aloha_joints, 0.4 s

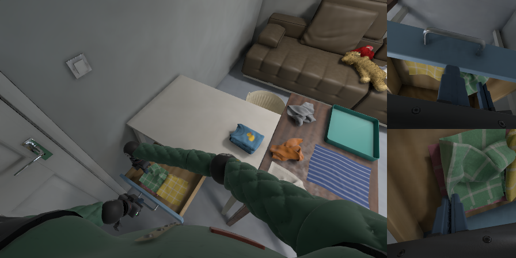R joints 39 -13 -90 56 -133 85 102, 506 337 711, -16 -17 -97, -43 -87 22, 2. L joints -15 64 -52 124 -3 -43 52, 322 298 780, 42 -21 -88, 45 89 0, 0. Torso joints 938. Base. Head 6 53. Camera 132 17 1688, 59 5 -80, 10 -100 0
[-0.256, 1.112, -0.916, 2.170, -0.060, -0.743, 0.904, 0.00, 0.683, -0.226, -1.570, 0.974, -2.314, 1.481, 1.777, 0.02, 0.938, 0.000, 0.000, 0.000, 0.098, 0.929]

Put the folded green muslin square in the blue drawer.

[-0.256, 1.111, -0.916, 2.169, -0.060, -0.743, 0.904, 0.00, 0.689, -0.253, -1.590, 0.914, -2.305, 1.394, 1.759, 0.00, 0.938, 0.000, 0.000, 0.000, 0.098, 0.929]
